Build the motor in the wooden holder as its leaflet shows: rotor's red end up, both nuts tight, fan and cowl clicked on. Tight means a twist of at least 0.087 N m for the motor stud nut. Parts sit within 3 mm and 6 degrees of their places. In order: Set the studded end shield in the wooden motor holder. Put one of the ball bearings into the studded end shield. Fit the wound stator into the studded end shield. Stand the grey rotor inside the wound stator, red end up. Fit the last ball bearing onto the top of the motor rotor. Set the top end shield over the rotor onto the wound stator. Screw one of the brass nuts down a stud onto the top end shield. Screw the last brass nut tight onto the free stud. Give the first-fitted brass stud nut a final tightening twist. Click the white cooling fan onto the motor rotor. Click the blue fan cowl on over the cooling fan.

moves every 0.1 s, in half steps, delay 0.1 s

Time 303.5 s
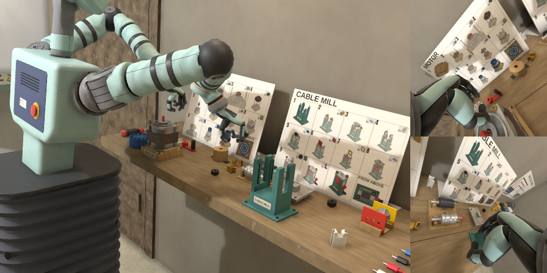C519 R529617585499600500598501479009t514524591i514555592m505536562e508543521 L480612649500600500435500424008t514475591i514445592m505463562e415535677

L491498499500464500500
L487498499500440500500
L482498499500420500500
L482498499502410499500
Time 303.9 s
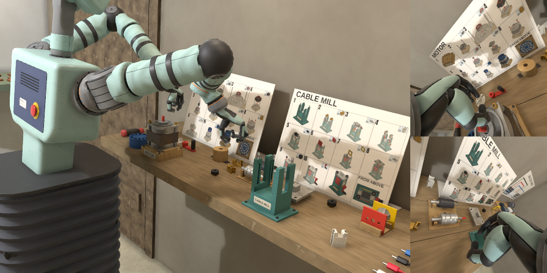C519 R529617585500600500598500479009t514524591i514555592m505536562e508543521 L479612649500600500457500410009t514476591i514445592m505463562e418535673

L481498501502408499500e534520466
L479498502500408500500
L478500500501408502500
L480500500501408502500
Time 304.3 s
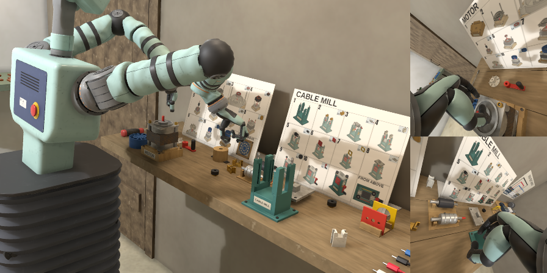C519 R529617584500600500598501479009t514524591i514555592m505536562e508542521 L475612649500600500524499403009t514476591i514445592m505463562e425538665

L480498500500408500500
L480500500500408500500
L481500501500410500500
L481500501500410500500e500544530
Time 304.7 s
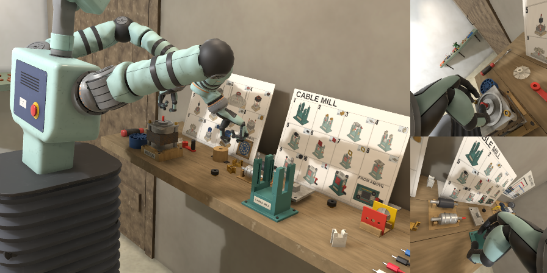C519 R529617584500600500598501479009t514524591i514555592m505536562e508542521 L472613649500600500582500443009t514476591i514445592m505463562e429544664

L479500502500410500500e493550544
L478500500500410500500
L478502500500408500500
L480500500500408500500
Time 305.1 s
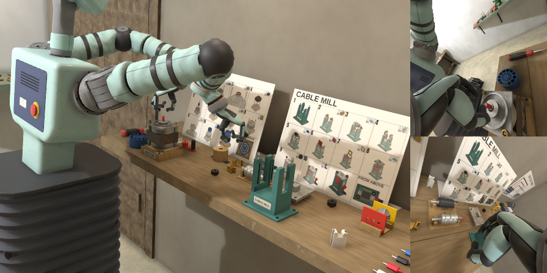C519 R529617585499600500598501479009t514524591i514555592m505536562e508542521 L468613649500600500600500508009t514476591i514445592m505463562e426553674

L480500500498408501500
L478502500497408499500
L478502500499408498500
L480500500500408500500
